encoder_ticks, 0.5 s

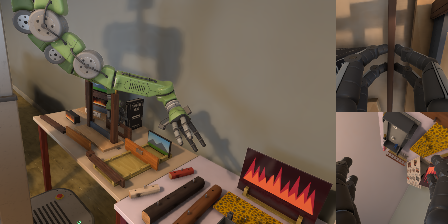R joints 37 -14 49 45 98 77 117, 334 -636 266, -21 -83 -52, 85 11 -52, 126, tips 18 -74 147, 18 74 147, -18 74 147, -18 -74 147. L joints -21 2 25 42 33 -69 34, 464 -2 74, 9 -25 -96, -100 -2 -9, 5, tips 18 9 146, 18 -12 146, -18 -11 146, -18 10 146. Torso joints 827. Base. Camera -253 -1008 627, 71 61 -35, 68 -73 11
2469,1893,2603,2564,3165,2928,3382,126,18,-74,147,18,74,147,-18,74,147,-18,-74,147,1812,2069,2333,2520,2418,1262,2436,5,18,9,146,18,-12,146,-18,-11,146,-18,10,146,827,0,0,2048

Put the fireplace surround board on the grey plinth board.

2469,1892,2603,2565,3166,2928,3382,126,18,-74,147,18,74,147,-18,74,147,-18,-74,147,1812,2057,2348,2532,2421,1246,2445,0,18,-11,134,18,19,128,-18,19,128,-18,-21,127,827,0,0,2048
